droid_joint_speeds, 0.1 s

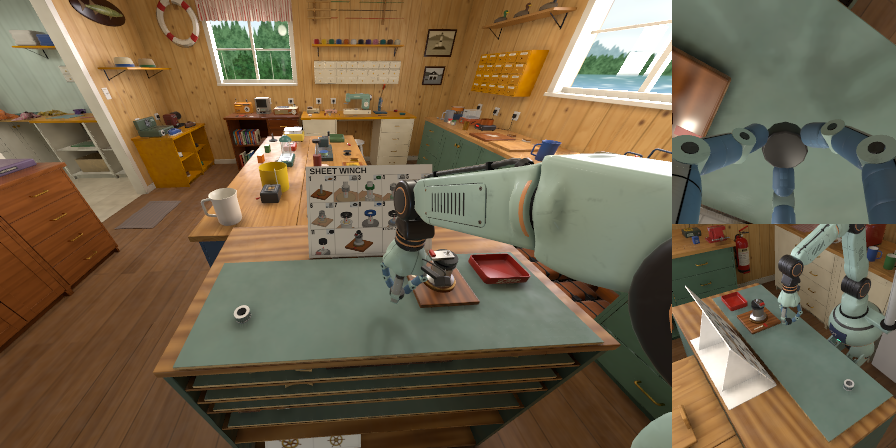R joints -6 4 101 -2 63 -86, 426 41 80, 1 0 -100, -3 100 0, 30, tips 0 -22 146, 21 11 146, -20 11 146. Torso joints 155. Base. Head -2 34. Camera 70 207 523, 82 -3 -57, -4 -100 0

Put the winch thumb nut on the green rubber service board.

[0.00, 0.00, 0.00, 0.00, 0.00, 0.00, 0.89, 0.000, 0.000, 0.000, 0.000, 0.000, 0.000, 0.000, 0.000, 0.000, 0.000, 0.000, 0.000, 0.00, 0.00, 0.00]
